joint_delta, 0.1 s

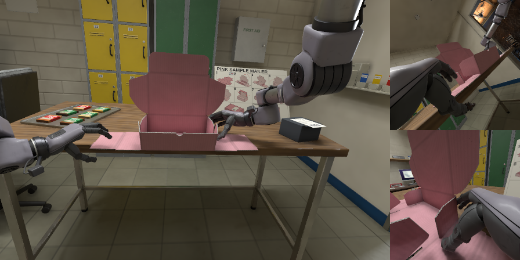R joints 13 11 62 84 -63 -50, 488 -147 831, -9 73 -67, 87 38 30, 86, tips 15 -2 123, 25 98 125, 5 100 125, -16 100 121, -39 97 106. L joints -12 25 64 138 -67 -129, 341 241 816, 54 -60 -60, -40 44 -80, 68, tips 15 -5 124, 24 -88 125, 5 -88 125, -15 -89 121, -36 -85 110. Torso joints 585. Base. Camera -268 18 1097, 94 -12 -33, -10 -99 6

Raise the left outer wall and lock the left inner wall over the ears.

R496501486516503469510t486487495i500499501m500500501r500500500l500500500 L536483467496500503501t500500500i500500500m500501500r500499500l499496499 B500500500
